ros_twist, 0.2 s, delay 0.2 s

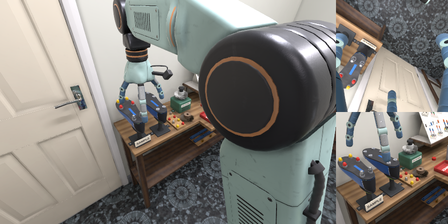R 421 -69 394, 0 0 -100, 0 100 0, 142, tips 0 -82 147, 71 41 147, -71 41 147. Base. Head -42 36. Camera 46 152 670, 60 -54 -59, -67 -75 0

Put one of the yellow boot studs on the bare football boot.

twist: {linear: {x: -0.019, y: 0.023, z: -0.045}, angular: {x: -0.03, y: 0.03, z: -0.22}}
gripper: {position: 0.124}
thumb: {thumb_x: 0.000, thumb_y: 0.055, thumb_z: 0.000}
index: {index_x: -0.045, index_y: -0.030, index_z: 0.000}
middle: {middle_x: 0.045, middle_y: -0.030, middle_z: 0.000}
cmd_vel: {linear: {x: 0.000, y: 0.000}, angular: {z: 0.00}}
head: {pan: 0.00, tilt: 0.00}
